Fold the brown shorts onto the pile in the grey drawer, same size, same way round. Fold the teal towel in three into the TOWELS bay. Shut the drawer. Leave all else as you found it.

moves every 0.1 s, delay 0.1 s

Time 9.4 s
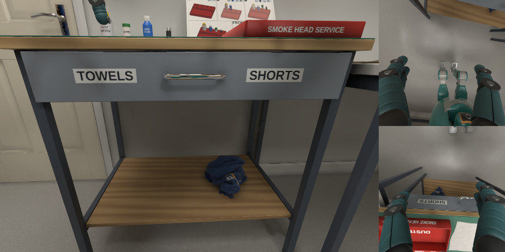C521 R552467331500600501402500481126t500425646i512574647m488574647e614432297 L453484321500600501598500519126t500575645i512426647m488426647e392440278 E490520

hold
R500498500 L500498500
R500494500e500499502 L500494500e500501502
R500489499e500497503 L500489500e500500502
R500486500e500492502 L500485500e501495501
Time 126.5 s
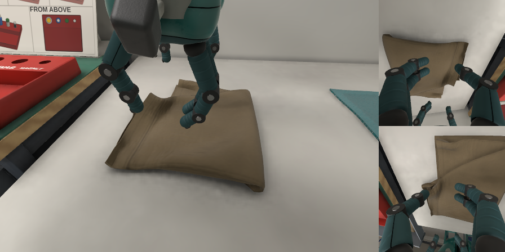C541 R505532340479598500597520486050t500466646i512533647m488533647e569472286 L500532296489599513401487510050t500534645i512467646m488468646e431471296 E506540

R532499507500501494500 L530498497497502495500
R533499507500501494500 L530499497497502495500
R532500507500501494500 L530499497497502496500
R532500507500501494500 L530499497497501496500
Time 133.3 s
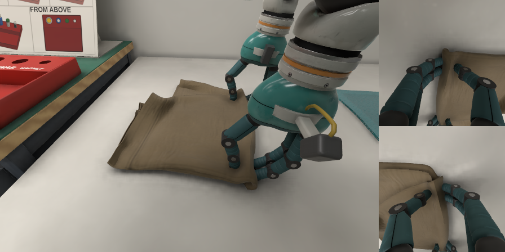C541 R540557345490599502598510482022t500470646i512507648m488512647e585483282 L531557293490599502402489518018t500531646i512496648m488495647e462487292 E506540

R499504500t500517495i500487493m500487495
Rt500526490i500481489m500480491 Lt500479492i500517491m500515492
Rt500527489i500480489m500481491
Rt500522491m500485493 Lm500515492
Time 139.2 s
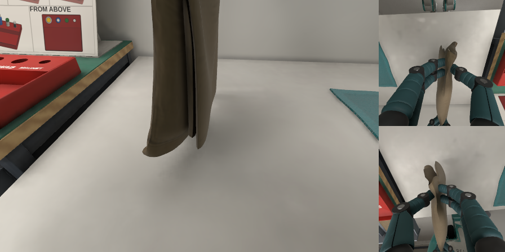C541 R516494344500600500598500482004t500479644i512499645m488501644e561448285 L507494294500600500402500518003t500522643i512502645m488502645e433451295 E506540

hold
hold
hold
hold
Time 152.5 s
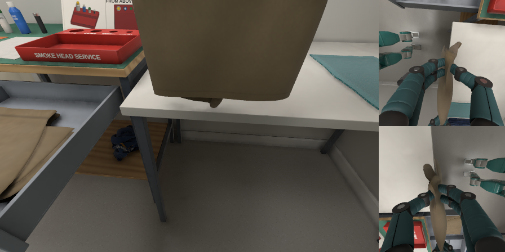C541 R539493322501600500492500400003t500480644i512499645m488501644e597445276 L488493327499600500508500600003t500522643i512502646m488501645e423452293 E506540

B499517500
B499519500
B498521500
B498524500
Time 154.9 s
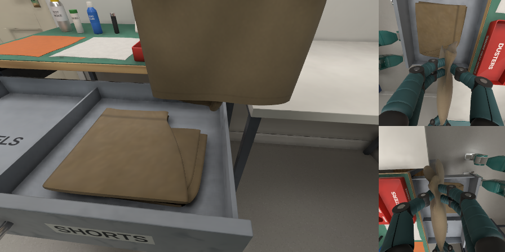C541 R539493322501600500492500400003t500480644i512499645m488501644e599445276 L488493327499600500508500600003t500522643i512502646m488501645e425452293 E506540

B497535501
B497533501
B498532500
B498531499
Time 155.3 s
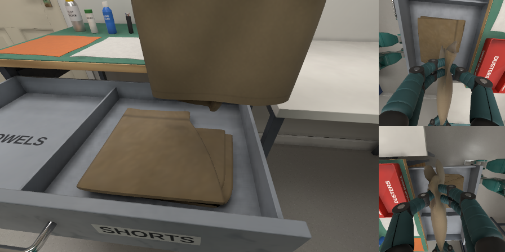C541 R539493322501600500492500400003t500480644i512499645m488501644e597445276 L488493327499600500508500600003t500522643i512502646m488501645e423452293 E506540

B498529500
B498527500
B498525500
B498522500
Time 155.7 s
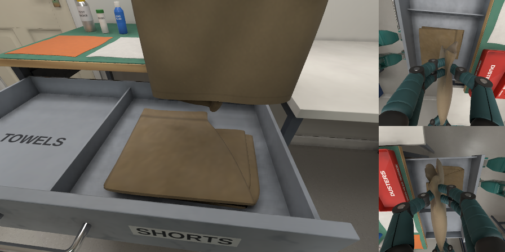C541 R539493322501600500492500400003t500480644i512499645m488501644e598445276 L488493327499600500508500600003t500522643i512502646m488501645e424452293 E506540

B498520500
B499518500
B499516500
B499513500
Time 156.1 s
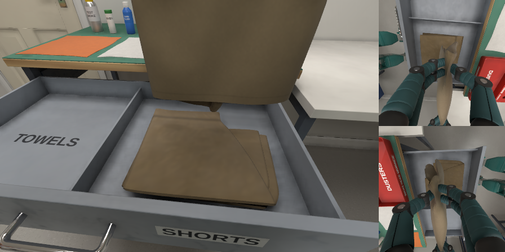C541 R539493322501600500492500400003t500480644i512499645m488501644e597445276 L488493327499600500508500600003t500522643i512502646m488501645e423452293 E506540

B499510500
B499508500
B499505500
B500503500
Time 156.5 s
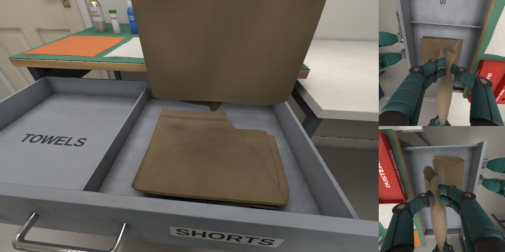C541 R539493322501600500492500400003t500480644i512499645m488501644e597445276 L488493327499600500508500600003t500522643i512502646m488501645e423452293 E506540

hold
hold
hold
hold
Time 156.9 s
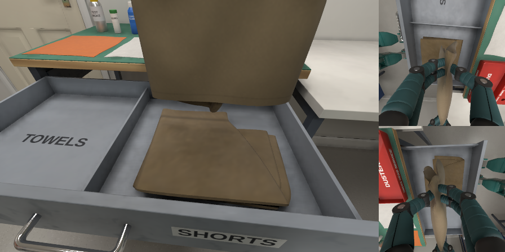C541 R539493322501600500492500400003t500480644i512499645m488501644e597445276 L488493327499600500508500600003t500522643i512502646m488501645e423452293 E506540

hold
R500500500 L500500500
hold
hold
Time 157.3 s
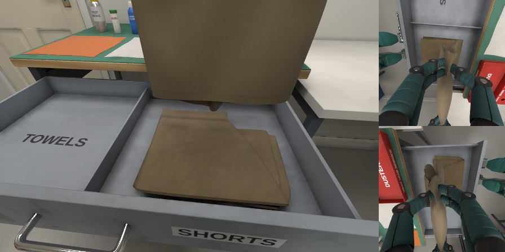C541 R539493322501600500492500400003t500480644i512499645m488501644e597445276 L488493327499600500508500600003t500522643i512502646m488501645e423452293 E506540

hold
hold
hold
hold
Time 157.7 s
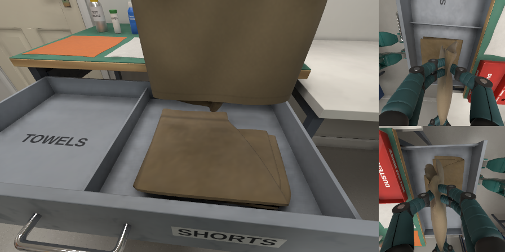C541 R539493322501600500492500400003t500480644i512499645m488501644e597445276 L488493327499600500508500600003t500522643i512502646m488501645e423452293 E506540

hold
hold
hold
hold
hold
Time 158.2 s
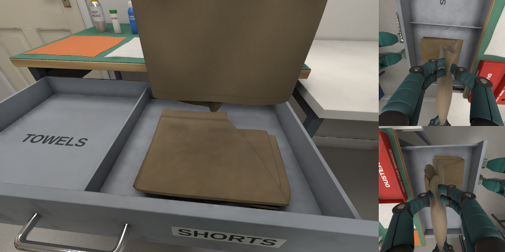C541 R539493322501600500492500400003t500480644i512499645m488501644e597445276 L488493327499600500508500600003t500522643i512502646m488501645e423452293 E506540

hold
hold
hold
hold
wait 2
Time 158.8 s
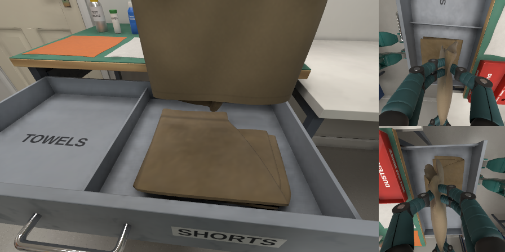C541 R539493322501600500492500400003t500480644i512499645m488501644e597445276 L488493327499600500508500600003t500522643i512502646m488501645e423452293 E506540

hold
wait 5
R500501503 L500501503
R501503507 L501503508
R502506512 L502506512
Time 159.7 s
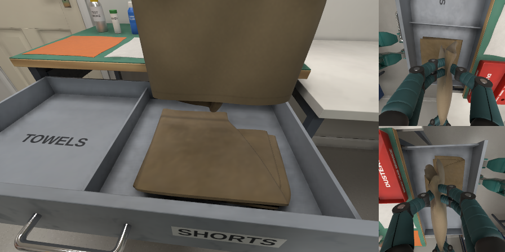C541 R539493323501600500492500400003t500480644i512499645m488501644e596445277 L488493328499600500508500600003t500522643i512502646m488501645e423452293 E506540

R502507516 L502507515
R502507517 L502507517
R502508516 L503507517
R503508516 L502508517
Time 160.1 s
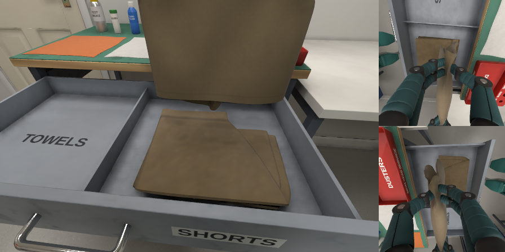C541 R540497331501600500492500400003t500480644i512499645m488501644e593448279 L489497335499600500508501600003t500522643i512502646m488501645e428454294 E506540

R503507516 L502508517
R502507517501501500500 L502507517
R502508517 L503507516501501499500
R503508516 L503507517
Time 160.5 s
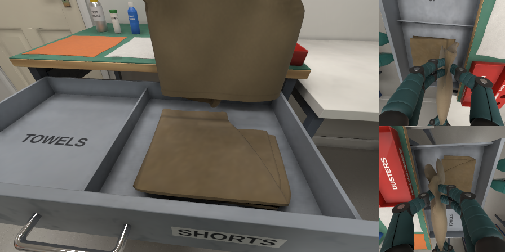C541 R541500338501600500492500400003t500480644i512499645m488501644e588450281 L490500343500600500509500600003t500522643i512502646m488501645e433456295 E506540

R502507516 L503508517
R502508516500501501500 L502508516
R502509514 L502509515
R502513511 L502512511
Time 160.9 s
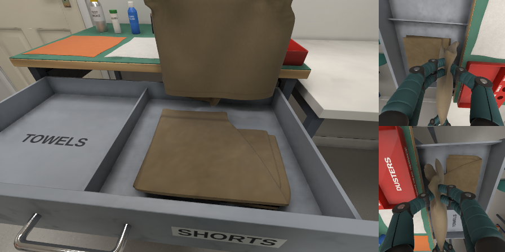C541 R542504345500600500491500400003t500480644i512499645m488501644e583453283 L491504350500600500509500600003t500522643i512502646m488501645e439458296 E506540

R501516507 L501515507
R500517505 L500518505
R500517504 L500517505
R500517502 L501517502
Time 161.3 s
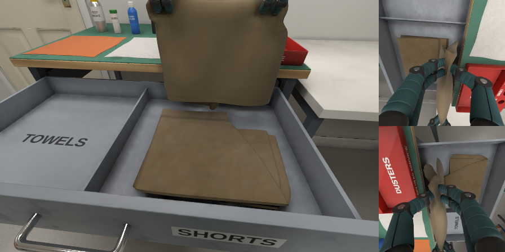C541 R542512348500600500491500400003t500480644i512499645m488501644e581457284 L491512353500600500509500600003t500522643i512502646m488501645e441461297 E506540

R500515499 L501516499
R499514493500500500500 L500514493499500500500
R499513488499500500500 L498512488e488504499
R499512486 L498512486499500500500
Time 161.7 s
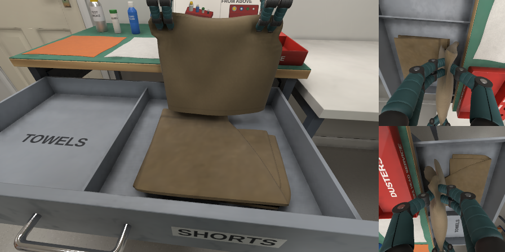C541 R542518345500600499491499400003t500480644i512499645m488501644e584460283 L491518350500600499509501600003t500522643i512502646m488501645e439465296 E506540

R499511485499500500500 L498512486
R499513485 L499513486498500499500
R499512486498500501500 L499511486
R499512486 L499512486499500500500
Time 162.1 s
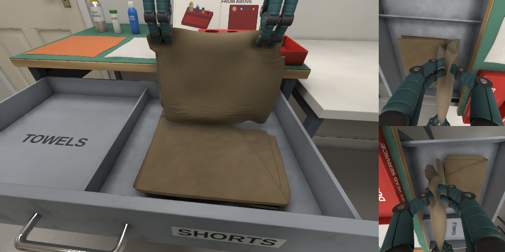C541 R541524339500600498492498400003t500480644i512499645m488501644e589462282 L490524344500600498509502600003t500522643i512502646m488501645e433468296 E506540

R499512487 L499512486499500500500
R499512486499500500500 L499512486498500500500
R499512486498501500500 L499512486
R499511486 L499512486499500500500m500517490
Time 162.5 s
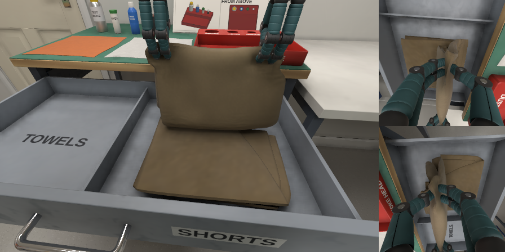C541 R541529333500600496491496400003t500480644i512499645m488501644e592465281 L490529338500600496509504600003t500522643i512502646m488501645e430471295 E506540

R499512486499500500500 L498512486499500500500
R499512486498500500500 L498512487499500500500
R499512486 L499512486498500500500
R499512487499500500500 L499512486
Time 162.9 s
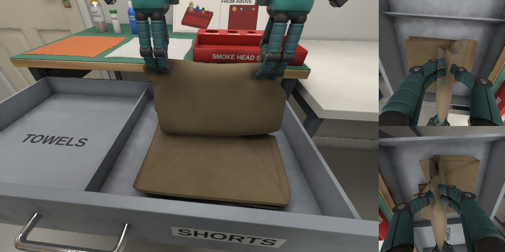C541 R540535327500600494491494401003t500480644i512499645m488501644e595467279 L490535332500600494509506599003t500522643i512502646m488501645e426475294 E506540

R499512486 L499512486
R498512486499500501500 L499512486499500501500
R498512486498500501500 L499512487e496503499
R499513486 L499513486498500500500
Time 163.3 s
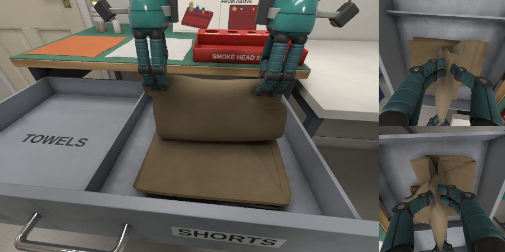C541 R540540322499600493491493401003t500480644i512499645m488501644e597469278 L489540326499600493508507599003t500522643i512502646m488501645e424477293 E506540

R499512486499500500500 L498512486
R499511487499500500500 L499512486
R499512487498500500500 L499512487499500500500
R499513486 L499513487498500500500
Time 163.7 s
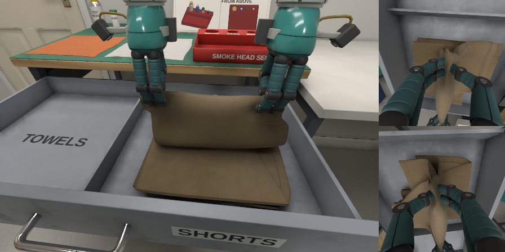C541 R540546315499600490492490401003t500480644i512499645m488501644e599473277 L489546320499600491508509599003t500521643i512502646m488501645e421480292 E506540

R499513487499500500500 L499512487498500500500
R499513486498501500500 L499512487498500500500
R499513486498501501500 L499512487
R499512487498500501500 L499513486498500500500
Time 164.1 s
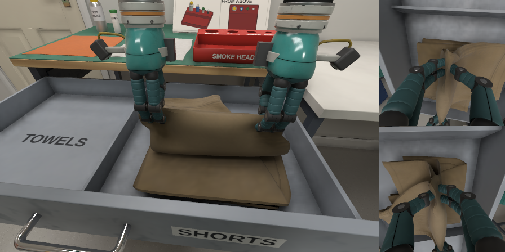C541 R539551309499599488491488401003t500480644i512499645m488501644e601475276 L488551315500599489508511599003t500521643i512502646m488501645e420483291 E506540

R499513487 L499513486
R498513487499500500500 L499512487498500500500
R499512486498500500500 L499513487
R499512486 L499513487499501500500
